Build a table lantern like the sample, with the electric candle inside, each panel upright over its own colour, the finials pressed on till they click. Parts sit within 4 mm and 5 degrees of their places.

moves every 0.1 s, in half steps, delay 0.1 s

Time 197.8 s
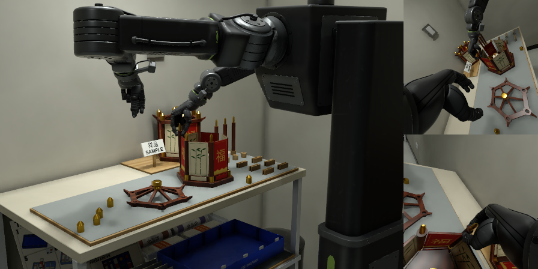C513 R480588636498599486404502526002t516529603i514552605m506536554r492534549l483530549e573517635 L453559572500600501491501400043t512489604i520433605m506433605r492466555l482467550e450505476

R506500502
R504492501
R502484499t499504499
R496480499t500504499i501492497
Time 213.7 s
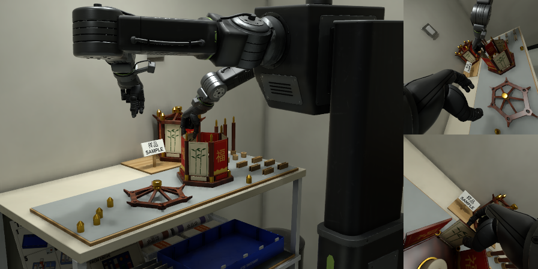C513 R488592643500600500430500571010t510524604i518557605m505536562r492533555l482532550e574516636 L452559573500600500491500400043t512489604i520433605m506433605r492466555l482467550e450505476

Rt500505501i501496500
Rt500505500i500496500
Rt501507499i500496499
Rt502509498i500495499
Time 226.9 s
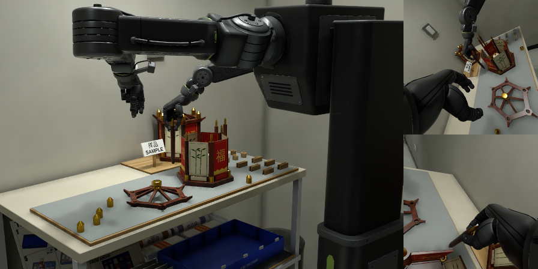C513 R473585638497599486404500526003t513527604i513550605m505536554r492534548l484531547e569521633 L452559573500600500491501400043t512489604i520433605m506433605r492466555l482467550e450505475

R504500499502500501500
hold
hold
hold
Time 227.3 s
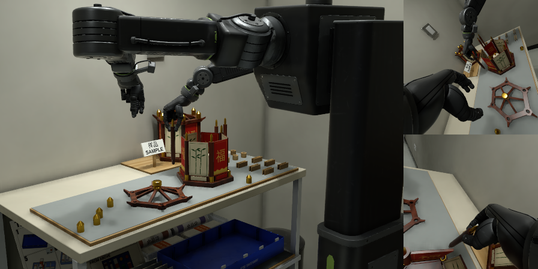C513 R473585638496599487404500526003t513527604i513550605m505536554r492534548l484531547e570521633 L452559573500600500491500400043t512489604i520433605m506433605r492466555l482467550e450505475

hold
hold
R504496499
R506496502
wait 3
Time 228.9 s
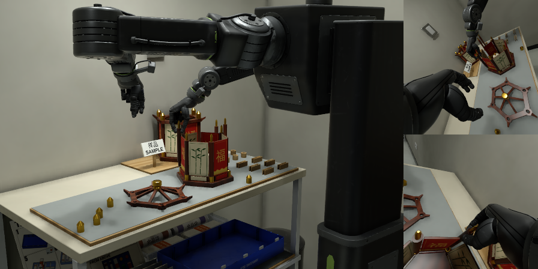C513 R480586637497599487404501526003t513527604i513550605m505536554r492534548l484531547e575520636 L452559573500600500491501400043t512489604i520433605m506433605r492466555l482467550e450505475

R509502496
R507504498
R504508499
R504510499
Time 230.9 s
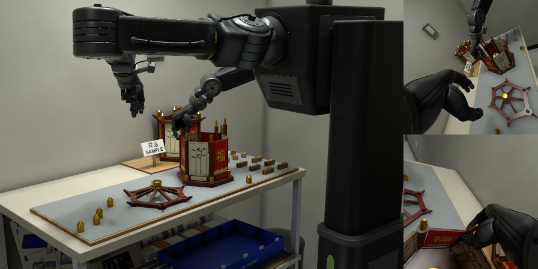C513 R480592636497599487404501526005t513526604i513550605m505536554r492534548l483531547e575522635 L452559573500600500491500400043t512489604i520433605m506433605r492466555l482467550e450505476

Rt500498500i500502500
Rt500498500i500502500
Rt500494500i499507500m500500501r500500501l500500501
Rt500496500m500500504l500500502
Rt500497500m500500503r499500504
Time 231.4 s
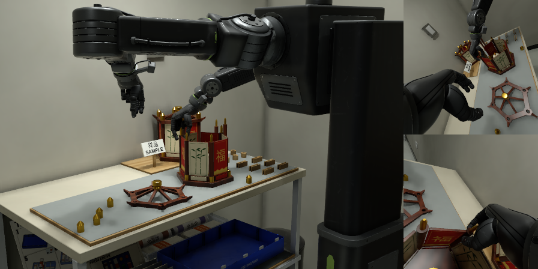C513 R480592636497599487404501526013t513521604i513557605m505536556r492534549l483532547e575522635 L452559573500600500491500400043t512489604i520433605m506433605r492466555l482467550e450505475

Rm500500502l500501502
Rm500500502l500501502
Rr500500502l500501501
R502494499m500500502
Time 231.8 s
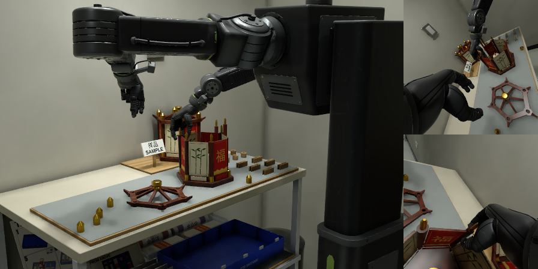C513 R480592636497599487404501526014t513520604i512559605m505536558r491534552l482532550e575522635 L452559573500600500491501400043t512489604i520433605m506433605r492466555l482467550e450505475

R502480499m500500502r500500502
R504460499m500500502
R507442504500502500500m500500502r500500502
R514434516500504500500
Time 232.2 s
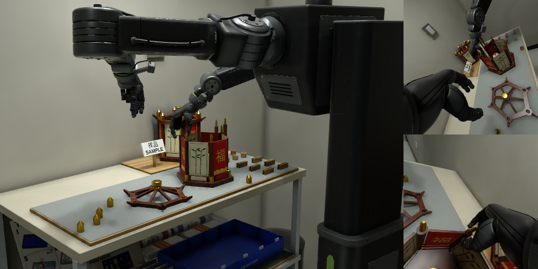C513 R480589636497599487404501526015t513520604i512559605m505536560r492534554l482533550e576520636 L452559573500600500491500400043t512489604i520433605m506433605r492466555l482467550e450505475

R532446542500512500500m500501501
R550466569500522500500m500501501e542478520
R565482592499528502500e554482521
R574492605499532502500
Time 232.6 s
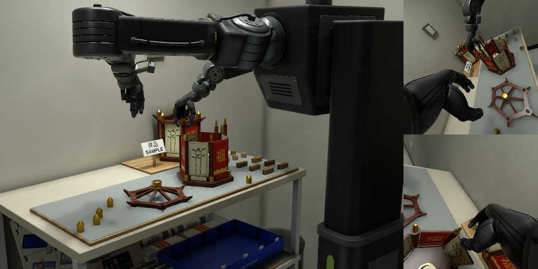C513 R485581644496599488406501534015t513520604i512559605m505536562r492534555l482533550e582515639 L452559572500600501491501400043t512489604i520433605m506433605r492466555l482467550e450506475

R576494609500534500500
R578496612500534500500
R578496612500536500500
R578496612500536500500e545498508
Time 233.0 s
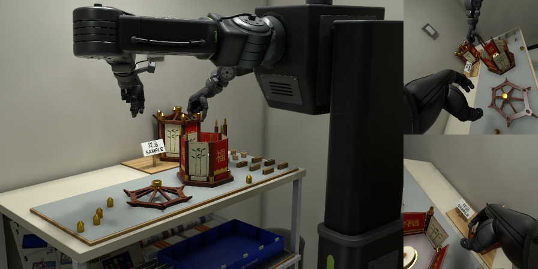C513 R498580664493599488415500553015t513520604i512559605m505537562r492534555l482533550e592515641 L452559573500600500491501400043t512489604i520433605m506433605r492466555l482467550e450505475

R578496612500538500500e538494506
R578496612500540500500
R575498607502542501500
R572500602502542501500
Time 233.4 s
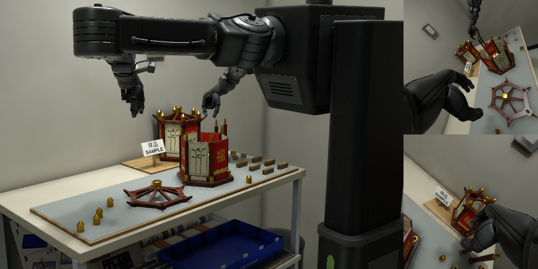C513 R509579680491599489427501568015t513520604i512559605m505537562r492534555l482533550e598514642 L452559573500600500491501400043t512489604i520433605m506433605r492466555l482467550e450505475

R566502594502536501500
R560502586500526500500
R550506569
R538510552
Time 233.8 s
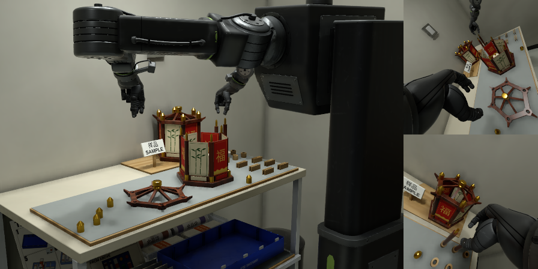C513 R520580697489599491441501581015t513520604i512559605m505537562r492534555l482533550e600516642 L453559573500600500491500400043t512489604i520433605m506433605r492466555l482467550e450505475

R525510530502502501500
R513504514
hold
hold
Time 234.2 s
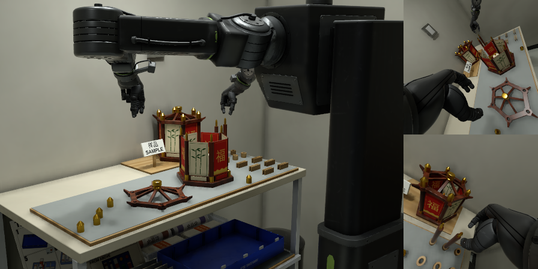C513 R523581701488599492442500581015t513520604i512559605m505537562r492534555l482533550e600518642 L453559573500600500491500400043t512489604i520433605m506433605r492466555l482467550e450505475

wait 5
R501500498
hold
hold
R501498496
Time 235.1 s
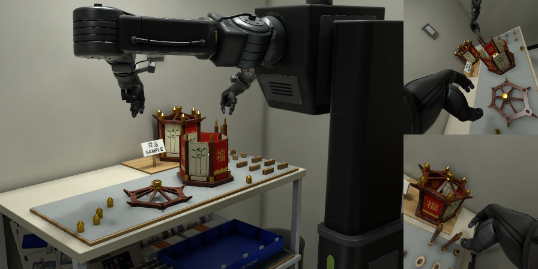C513 R523582701488599492442500581015t513520604i512559605m505537562r492534555l482533550e600518642 L453559573500600500491500400043t512489604i520433605m506433605r492466555l482467550e450505475

hold
hold
hold
R499518498
R494538498
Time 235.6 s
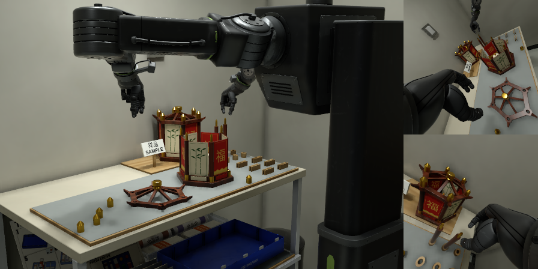C513 R522583701488599492442500581015t513520604i512559605m505537562r492534555l482533550e600518642 L453559573500600500491500400043t512489604i520433605m506433605r492466555l482467550e450505475

R492554498e467528493
R494558498
R497558497
R501552496
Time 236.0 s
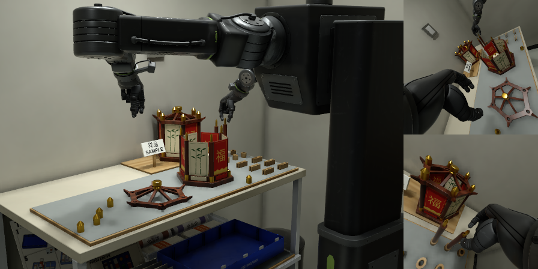C513 R521591701489599492442500581015t513520604i512559605m505537562r492534555l482533550e596523641 L452559573500600500491500400043t512489604i520433605m506433605r492466555l482467550e450505475

R501536496
hold
hold
hold
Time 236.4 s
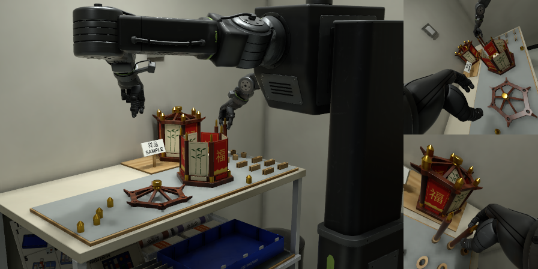C513 R521596701488599492442500581015t513520604i512559605m505537562r492534555l482533550e594526640 L453559573500600500491500400043t512489604i520433605m506433605r492466555l482467550e450505475

hold
Rt500504500i500495500
hold
Rt500504500i501495500
Rt500504500i501495500
Ri501495500
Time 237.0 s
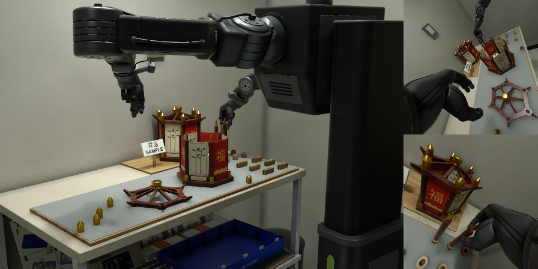C513 R521596701488599492442500581008t513524604i513554605m505537562r492534555l482533550e594526640 L453559573500600500491500400043t512489604i520433605m506433605r492466555l482467550e450505475

Rt500504500i500495500
Rt499500500i500499500
Rt500505498i500495498
Rt501509497i502491496m500500497r500500497l500500498
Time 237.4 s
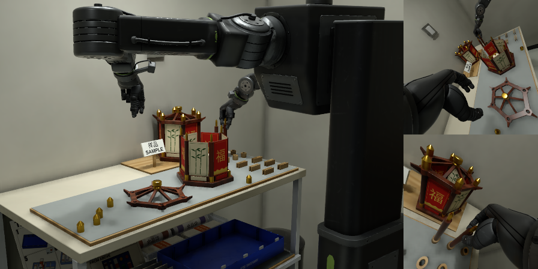C513 R521596701488599492442500581006t513525605i513551606m505537562r492534555l482533550e594526640 L453559573500600500491500400043t512489604i520433605m506433605r492466555l482467550e450505475

Rt502512496i502489496l501500498
Rt501511497
Rt501509497i501492497m500500497r500500498l501500498
Rt500505499i500495499r500500498
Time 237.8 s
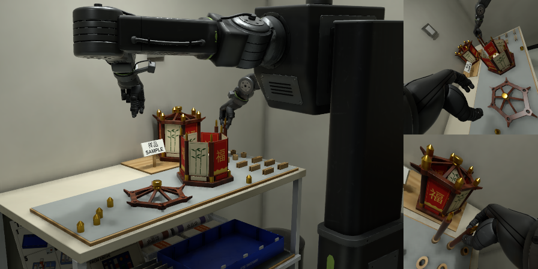C513 R521596701488599492442500581004t513527604i514550605m505537559r492534553l483533548e594526640 L453559573500600500491500400043t512489604i520433605m506433605r492466555l482467550e450505475

Rt500504499i500496499m500500497r500500498l500500498
Rr500501498l500501499
hold
Rl501499501
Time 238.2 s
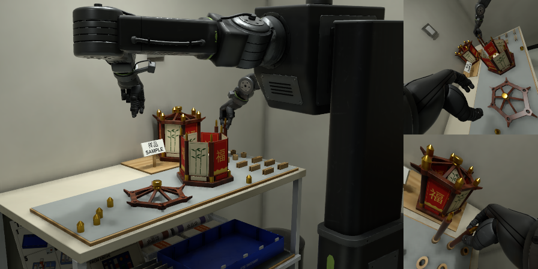C513 R521596701488599492442500581005t513526604i513550605m506537556r492535550l483532547e594526640 L453559573500600500491500400043t512489604i520433605m506433605r492466555l482467550e450505475

hold
hold
Rl501499501
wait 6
R503478497
R504458493
R508450469500492500500
R513456437500484500500
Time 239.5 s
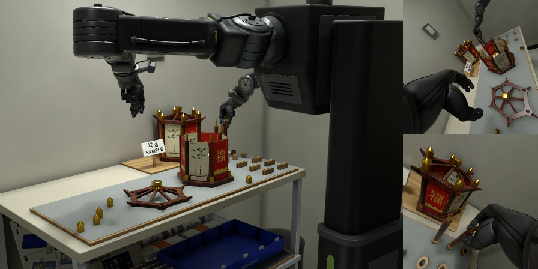C513 R521592700488599492442500581005t513526604i513550605m506537556r492535550l483532547e597523641 L452559573500600500491500400043t512489604i520433605m506433605r492466555l482467550e450505475

R516468401500476500500e576458510
R520478377500470500500e579464507
R523486361498466499500e576470502
R522490355498464499500
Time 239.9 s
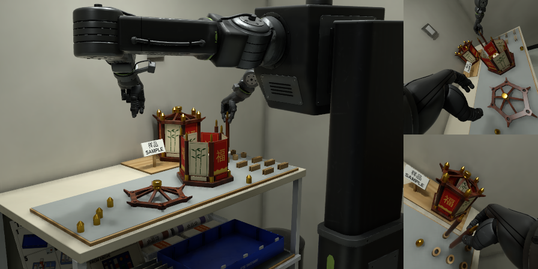C513 R523587685490599492432499573005t513526604i513550605m506537556r492535550l483532547e609516643 L453559573500600500491500400043t512489604i520433605m506433605r492466555l482467550e450505475

R523490353496462499500
R523492353496462499500
R523490353496460499500
R523490353498458499500e539494494
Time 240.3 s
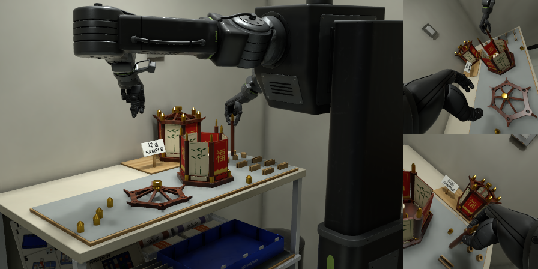C513 R526586662492599490418500558005t513526604i513550605m506537556r492535550l483532547e620515642 L453559573500600500491500400043t512489604i520433605m506433605r492466555l482467550e450505476

R522492355498456499500e528492495
R521494361498454499500e519490497
R518494370498460499500
R517496380498468499500
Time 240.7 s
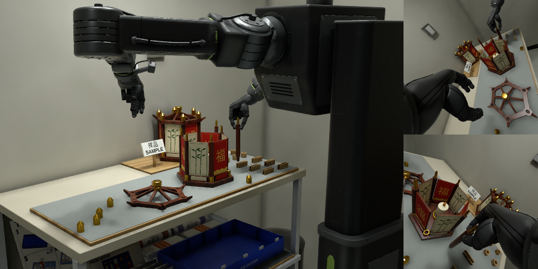C513 R530584637495599488406500534005t513526604i513550605m506537556r492535550l483532547e624514641 L453559573500600500491500400043t512489604i520433605m506433605r492466555l482467550e450505476

R516500401
R512504423
R509504453
R504502476498498501500
